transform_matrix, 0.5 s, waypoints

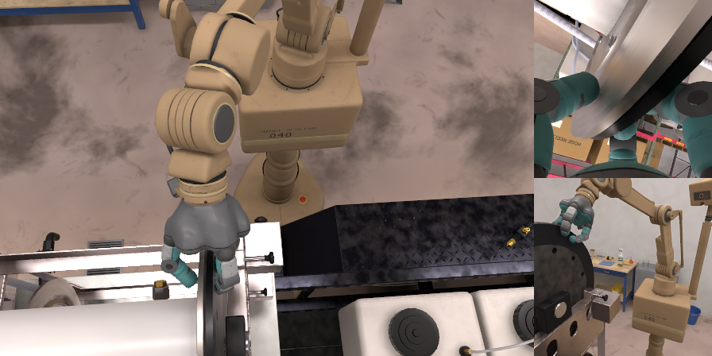R 693 -236 1782, 67 -2 -74, 2 100 0, 27, tips 0 -31 120, 18 10 115, -18 10 116. Camera 802 -186 2374, -38 6 -92, 9 100 3
matrix: -0.739 0.025 0.673 0.693 0.020 1.000 -0.015 -0.236 -0.673 0.002 -0.740 1.782; gripper: 0.027; thumb: 0.000 -0.031 0.120; index: 0.018 0.010 0.115; middle: -0.018 0.010 0.116

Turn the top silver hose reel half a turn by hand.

matrix: -0.747 0.018 0.665 0.707 0.010 1.000 -0.016 -0.237 -0.665 -0.005 -0.747 1.784; gripper: 0.029; thumb: 0.000 -0.032 0.120; index: 0.019 0.010 0.115; middle: -0.019 0.010 0.116
